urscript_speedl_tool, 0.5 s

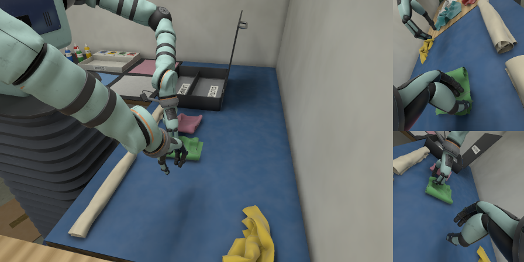R -64 425 437, 0 100 0, 62 0 78, 26, tips 13 20 105, 18 59 106, 3 58 105. L -93 496 657, -8 98 19, -38 -21 90, 20, tips 13 -23 105, 18 -55 105, 3 -56 105. Base. Camera 527, 0 58 81, 100 0 0

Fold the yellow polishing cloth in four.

speedl(in_tool([0.000, 0.000, 0.000, 0.00, 0.00, 0.00]), a=5) # right
rq_move(172) # right
set_thumb([0.000, 0.000, 0.000]) # right
set_index([0.000, 0.000, 0.000]) # right
set_middle([0.000, 0.000, 0.000]) # right
speedl(in_tool([-0.001, 0.028, -0.023, 0.09, 0.01, 0.00]), a=5) # left
rq_move(155) # left
set_thumb([0.000, 0.012, -0.001]) # left
set_index([0.000, -0.014, -0.001]) # left
set_middle([0.000, -0.013, -0.001]) # left
set_base([0.000, 0.000, 0.000])
